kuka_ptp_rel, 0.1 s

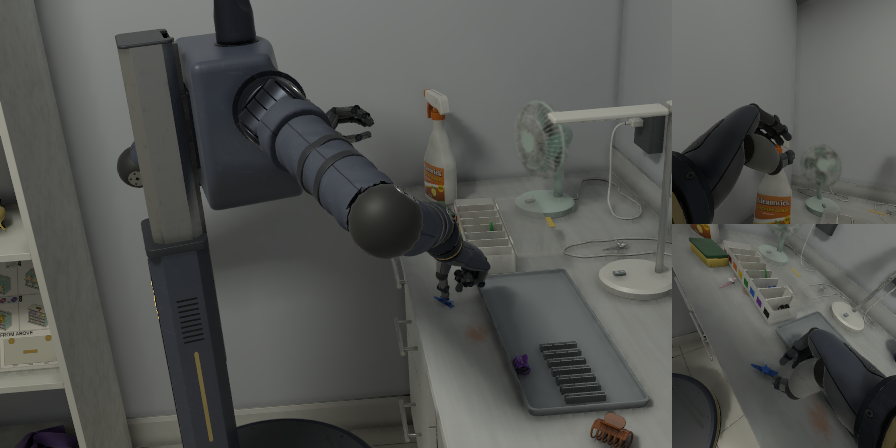R joints 42 79 -83 132 30 -33 62, 360 -211 38, -9 25 -97, 94 33 0, 9, tips 15 30 124, 15 64 126, 7 44 74, -10 41 67, -21 40 60. L joints -50 20 8 137 24 27 27, 354 242 231, 89 -43 -13, -32 -40 -86, 15, tips 15 -32 124, 21 -62 125, 4 -62 125, -13 -62 121, -28 -64 109. Torso joints 660. Base. Camera -164 -1438 753, 23 89 -39, 96 -28 -8

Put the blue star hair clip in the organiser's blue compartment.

R: PTP_REL {A1 -0.86, A2 -0.81, A3 -0.04, A4 -0.66, A5 -1.54, A6 0.09, A7 0.88}
R: GRIP(9.0)
L: GRIP(14.7)
